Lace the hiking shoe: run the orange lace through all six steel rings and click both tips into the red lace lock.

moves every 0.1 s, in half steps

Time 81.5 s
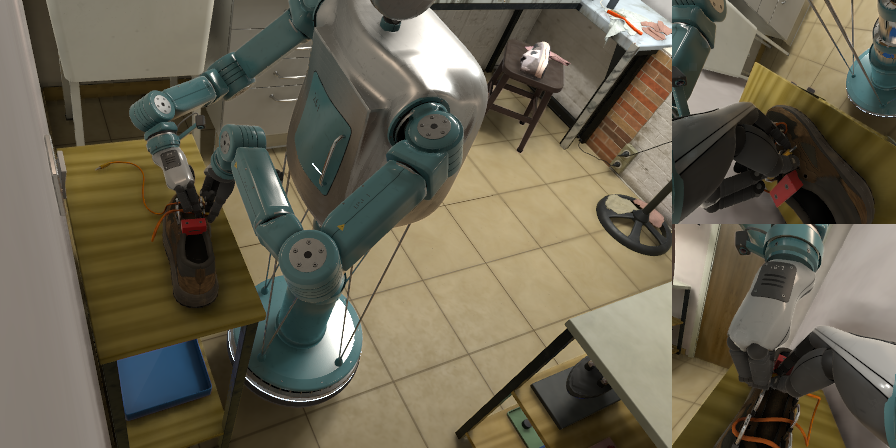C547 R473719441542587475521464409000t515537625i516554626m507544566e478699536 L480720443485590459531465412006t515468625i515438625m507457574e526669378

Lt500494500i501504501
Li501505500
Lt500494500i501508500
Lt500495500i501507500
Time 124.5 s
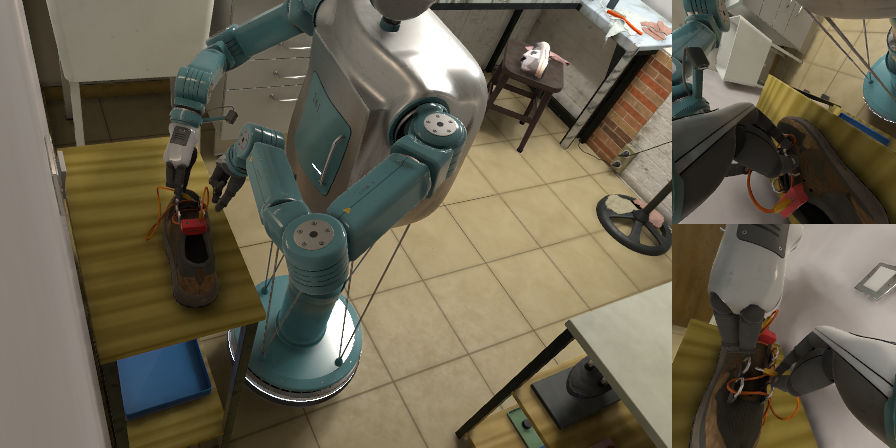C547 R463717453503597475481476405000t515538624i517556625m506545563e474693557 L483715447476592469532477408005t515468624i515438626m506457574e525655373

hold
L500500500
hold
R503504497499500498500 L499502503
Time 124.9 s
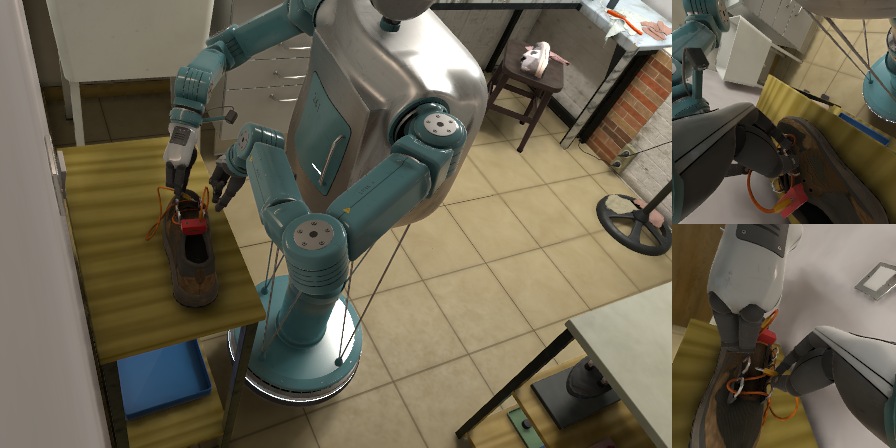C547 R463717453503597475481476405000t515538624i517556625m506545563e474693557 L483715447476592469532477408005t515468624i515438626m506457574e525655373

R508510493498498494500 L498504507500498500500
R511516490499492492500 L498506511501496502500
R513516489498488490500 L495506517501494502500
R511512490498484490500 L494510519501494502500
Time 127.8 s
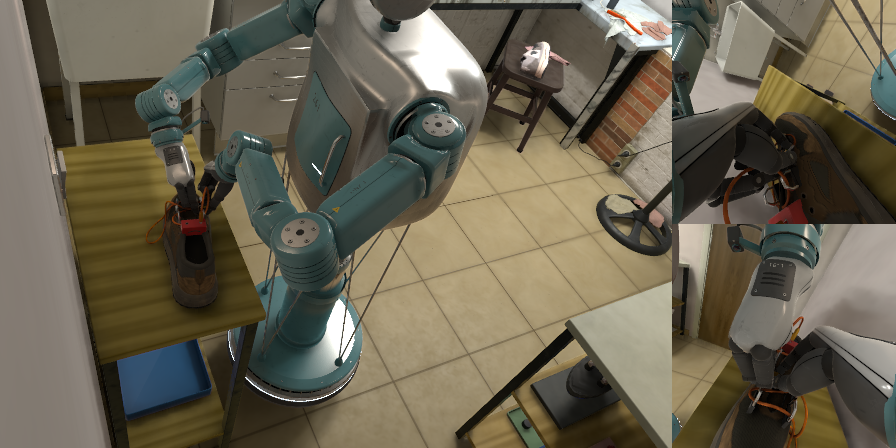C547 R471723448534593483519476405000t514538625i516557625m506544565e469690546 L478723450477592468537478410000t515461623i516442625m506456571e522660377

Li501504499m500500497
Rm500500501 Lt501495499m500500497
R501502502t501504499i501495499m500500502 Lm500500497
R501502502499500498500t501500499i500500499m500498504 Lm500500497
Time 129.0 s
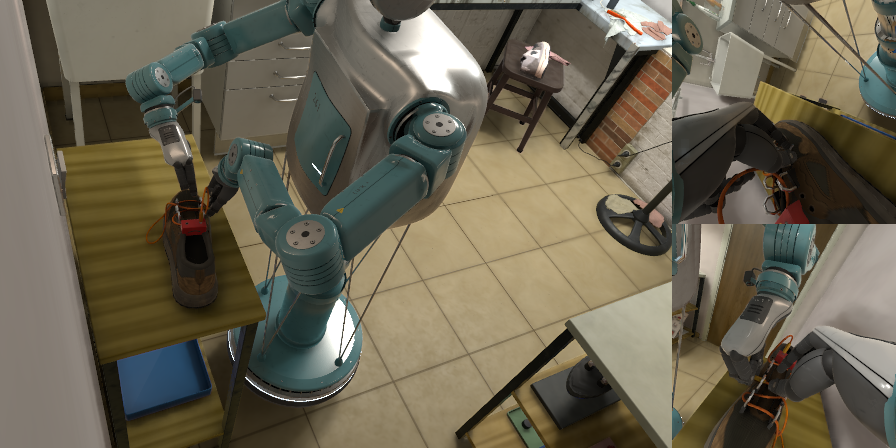C547 R469710452534593484531473409006t515532624i515562626m507544574e466686547 L480724450469591474517478404000t515461624i516443625m507455563e524658375

R509440512489464506500 L514500491499532498500m500501503
R510442511489462506500 L518500491501532497500m500501504
R510446509490464508500 L528498488500528494500
R510448509490464508500e481468477 L537496485498524488500
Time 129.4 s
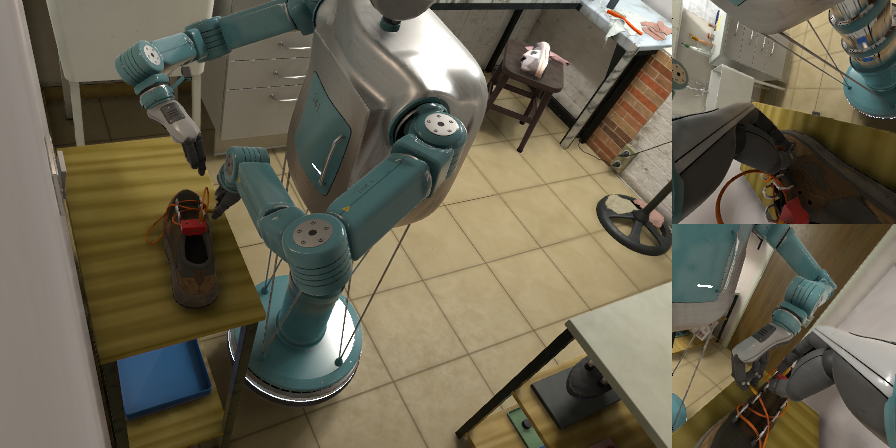C547 R471698455533593485555468423006t515532624i515562626m507543574e462681543 L484724448466592481495478403000t515461624i516442625m507456567e526654372

R513450508490464508500 L544488486497518480500
R517452507490466508500 L545478488495510474500
R520456503489466510500 L540474488496512476500
R522458503487466511500 L534472488500520481500t501496499i501504499
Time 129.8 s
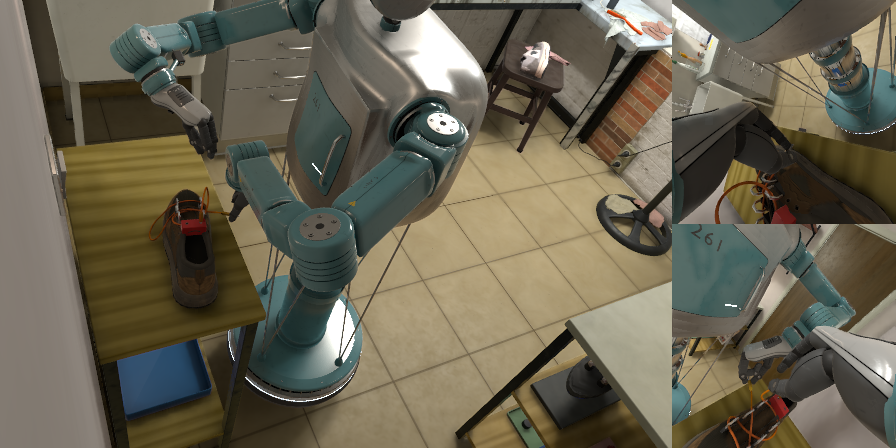C547 R474689456531594486572467439006t515532624i515562626m507543574e459675537 L492721445477595481483477404000t515461624i516442625m507456567e526648370

R524460502487468511500 L526474489504528488500i501505499m500500499e506478494
R527464499488468513500 L519478489507530495500e510486492
R529468498486468514500 L516482490506532500500i500504499m500499499
R531470497484468514500 L514482491507532502500t500498500i500502499
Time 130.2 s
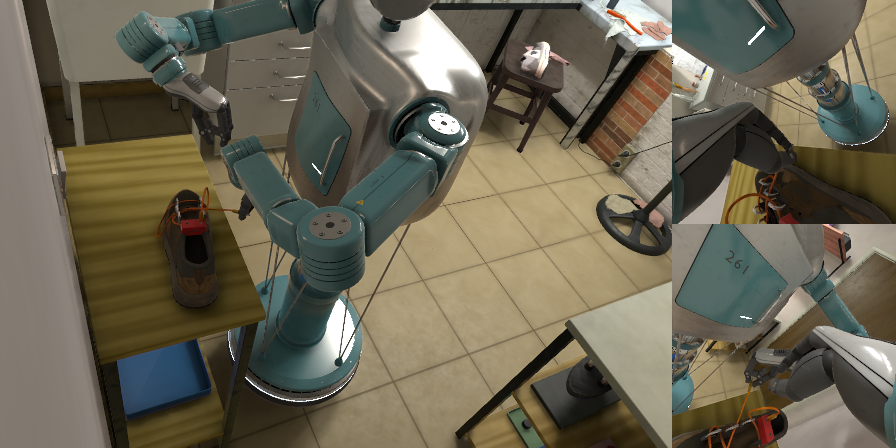C547 R479681456525595483589470464006t515532624i515562626m507543574e458671532 L498716443480597489460482410000t516461624i516442625m507456566e529645368

R533472497484470514500 L512478491507532502500m500500501
R535474496484470514500 L512472491507530502500
R536478493485472516500 L514462493505530502500t500497499
R536480493483472517500 L516452492505532502500
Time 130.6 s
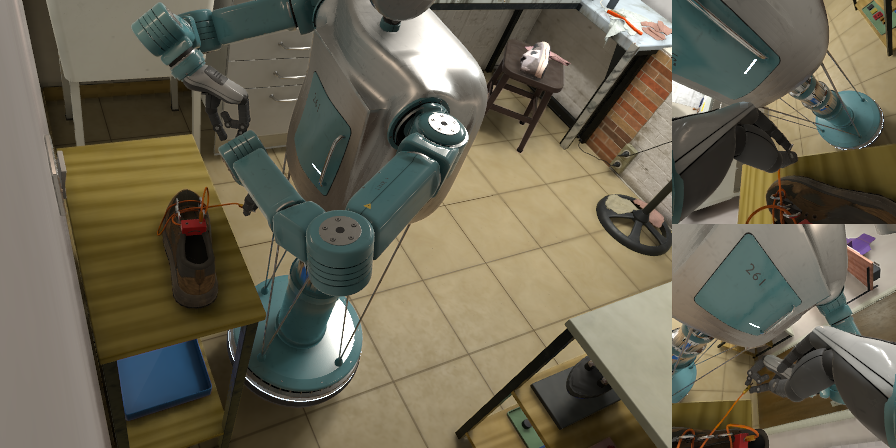C547 R486675455519595477597478487006t515532624i515562626m507543574e457669526 L501710442477597499441485421000t516462624i516442625m507456567e531644366

R538480493483472517500e497478480 L519438493503532503500
R538482493482472515500e493468486 L522426496503530503500
R538482493480472516500e491462488 L523418498501526504500
R538484493480472516500e491462488 L523416500501524502500t500497499i501504499
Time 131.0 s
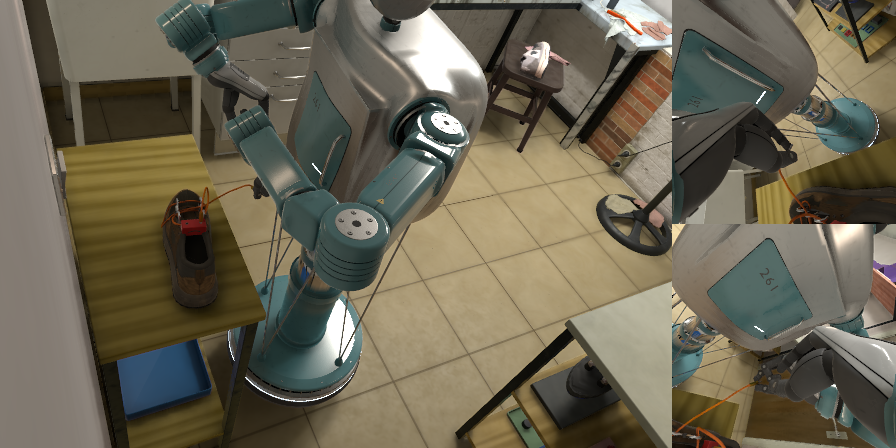C547 R494671453513594467599490510006t515532624i515562626m507543574e456663522 L505695441475597507426485435000t516461624i516442625m507456567e534638365

R537484491481472518500e496466482 L522420501501522502500t500496499i501505499
R537484491483472517500 L517426500501518502500t500495499m500500499
R537482491482472515500 L515436499499514503500t500494498i501506498m500499498
R538484493480472516500e503478473 L513448500499512503500t500493498i501507498m500500497
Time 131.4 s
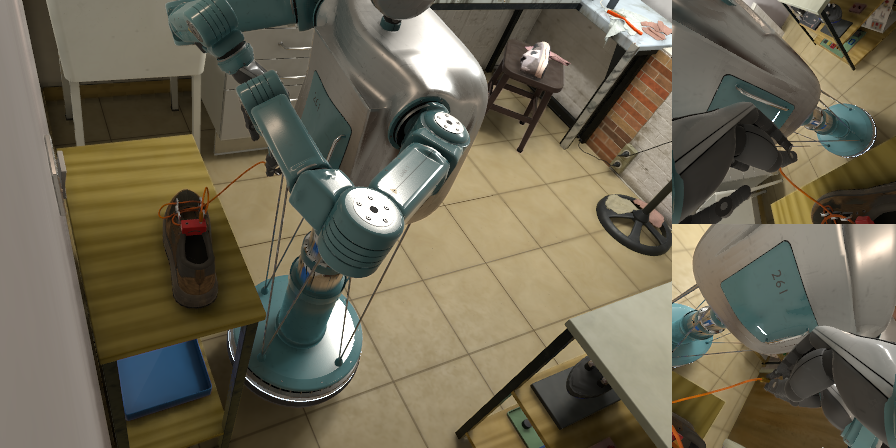C547 R502667451509590457595505530006t515532624i515562626m507543574e456657518 L509679441474596510418484445000t516461624i516443625m507456566e535630365

R534486494482476515500e498466484 L511462500501510502500t500495498i500506498m500499498e503476503
R528488494488480513500e498466488 L507472502500508500500t500498499i500503499m500500499
R519490495492488507500e500480489 L504484501500504500500i500502499m500500501
Re501494496 Lm500501502
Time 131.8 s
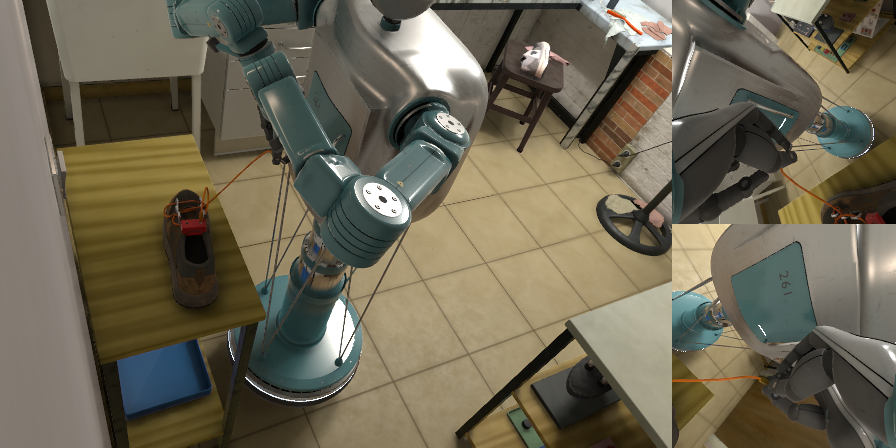C547 R508665449508586450589517542006t515532624i515562626m507543574e456651514 L511673441474596512415483450000t516462624i516443625m507455565e535626366

R501500497498498501500 L500500500m500501503
hold
hold
R498500501499500498500
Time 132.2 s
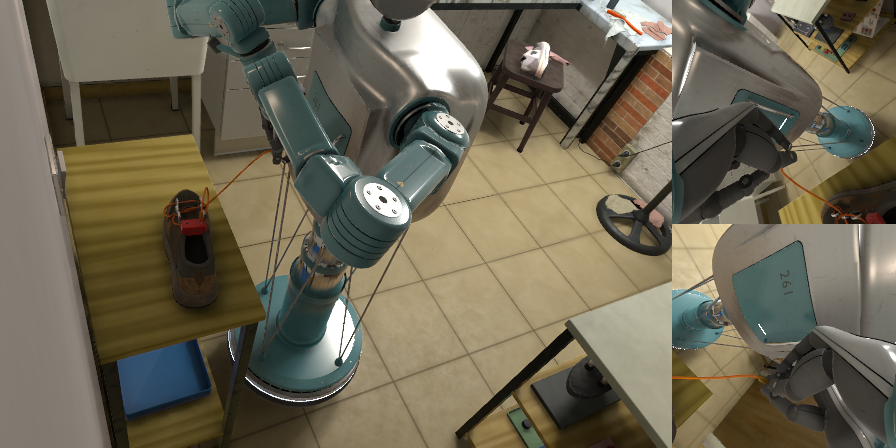C547 R508665449508586449588518543006t515532624i515562626m507543574e456651514 L511673441474596512415483450000t516461624i516442625m507456567e535626366

R496506501493492498500
R494514500486482497500
R494520500482476496500
R491522499482472496500
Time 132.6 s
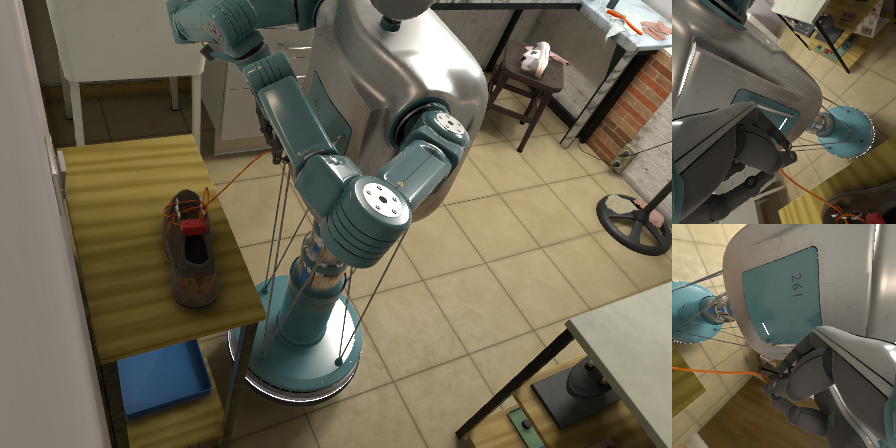C547 R507667449516581443584519551006t515532624i515562626m507543574e456656516 L511673441474596512415483450000t516461624i516442625m507456567e535626366

R490524497482472496500
R492526495482474496500
R495526493487484498500
R499522492
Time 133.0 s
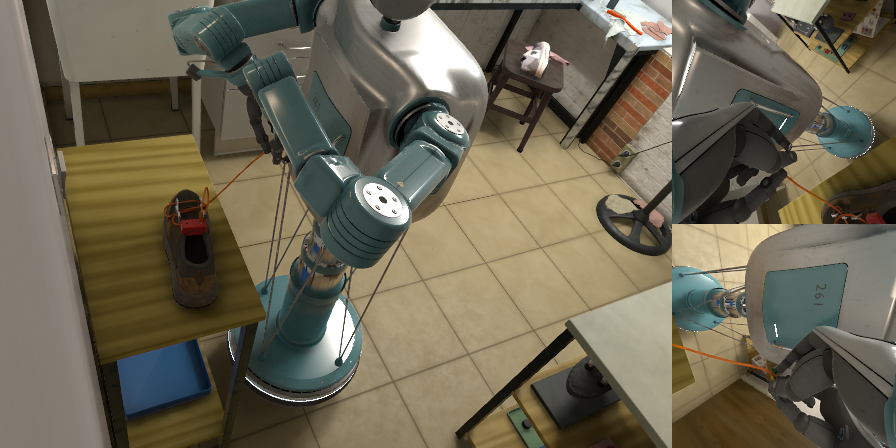C547 R506672447528573438575525562006t515532624i515562626m507543574e458663518 L511673441474596512415483450000t516461624i516442625m507456567e535626366

R500512494500498500500
R501504497
hold
hold
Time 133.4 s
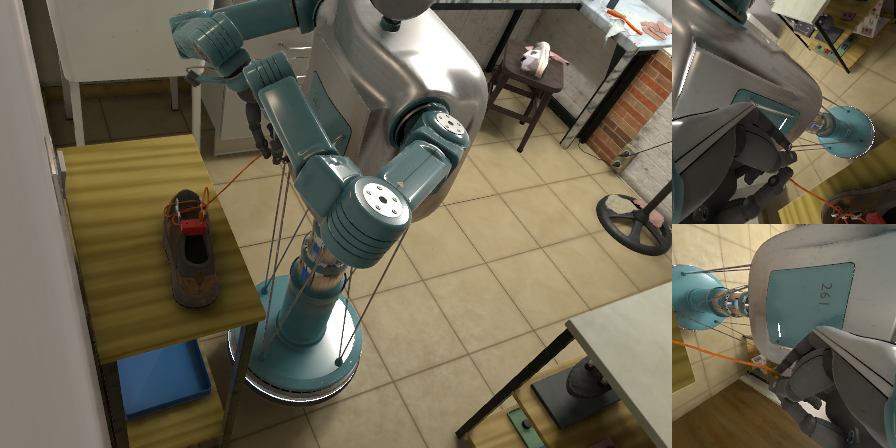C547 R506673447528573438574525563006t515532624i515562626m507543574e458663517 L511673441474596512415483450000t516461624i516442625m507456567e535626366

hold
Rt500505500i501494500
hold
Rt500505500i501494500
Rt500505500i501494500
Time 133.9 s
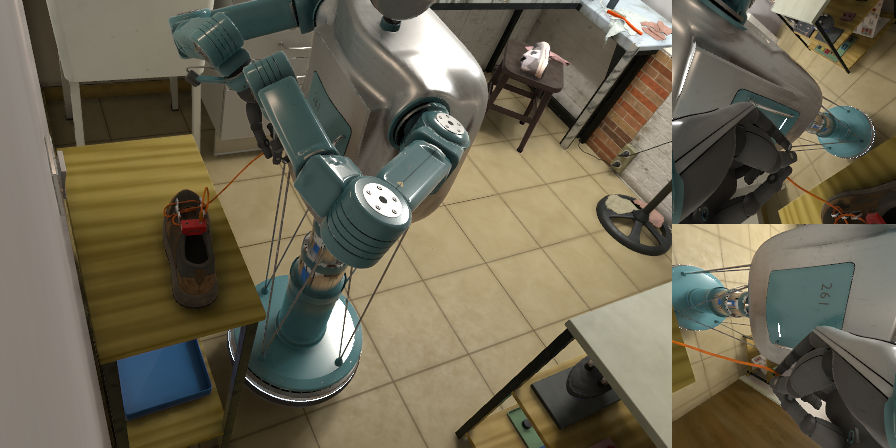C547 R506673447528573438574525563000t515536625i516557626m507543574e458663517 L511673441474596512415483450000t516461624i516442625m507456567e535626366

Rt500501499i500497499
Rt500505498i501493497m500500499
Rt501509496i502490495m500500497
Rt501515496i502488495
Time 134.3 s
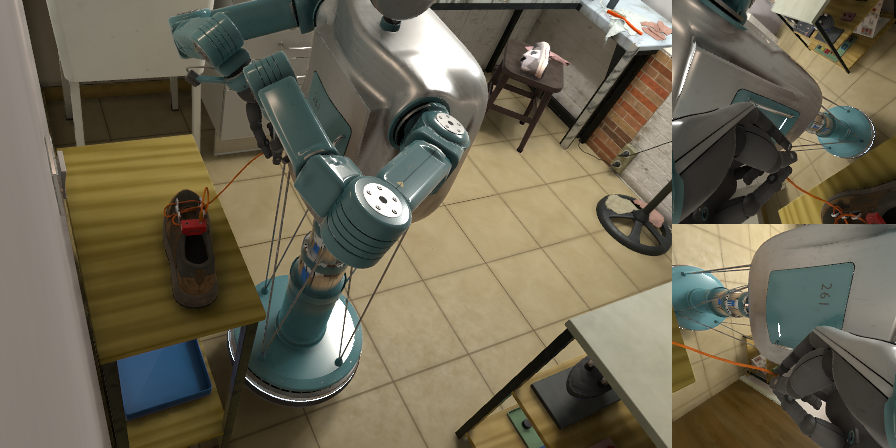C547 R506673447528573438574525563000t515536624i517554626m507543572e458663517 L511673441474596512415483450000t516461624i516442625m507456567e535626366

Rm500500497
Rm500500497
Rm500500497
hold
Rm500500497
hold
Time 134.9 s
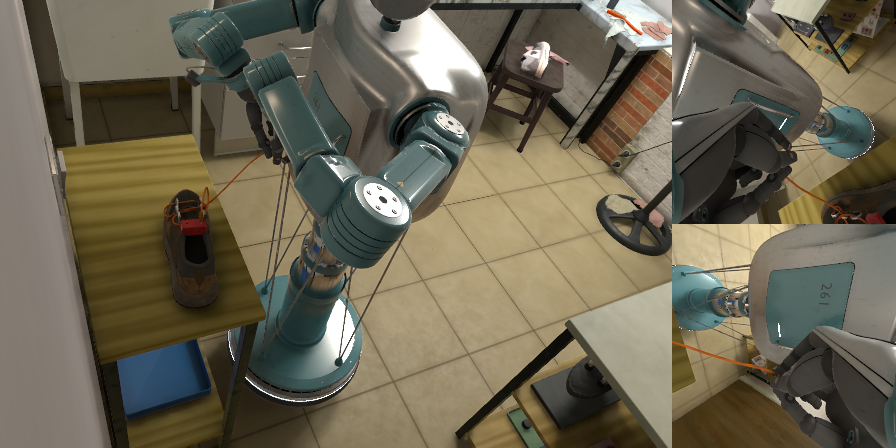C547 R506673447528573438574525563000t515537625i516554626m507543567e458663517 L511673441474596512415483450000t516461624i516442625m507456567e535626366

Rm500500497 Lt499499500i500502500
Lt500501500i500501500
Rm500500497 Li500499500
Lt500502500i500498500
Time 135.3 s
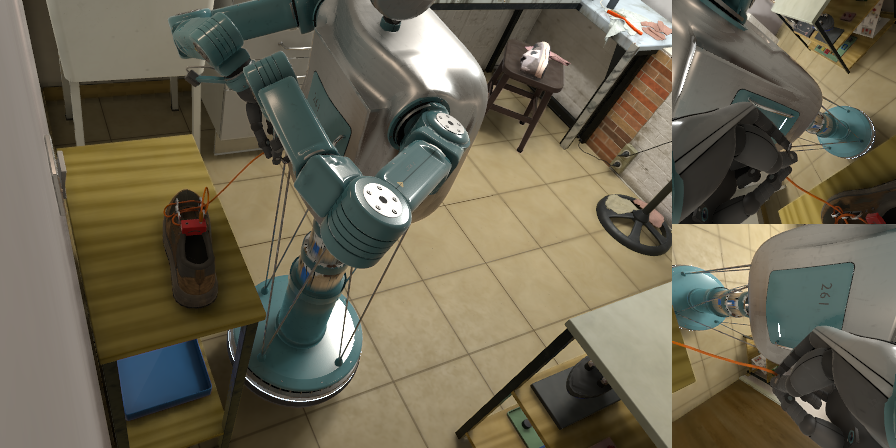C547 R506673447528573438574525563000t515537625i516554626m507543564e458663517 L511673441474596512415483450000t516462624i516441625m507456568e535626366

Lt500502500i500497500
Rm500501499 Lt500502500
hold
Lt500503500m500500502
Lt500503500m500501503
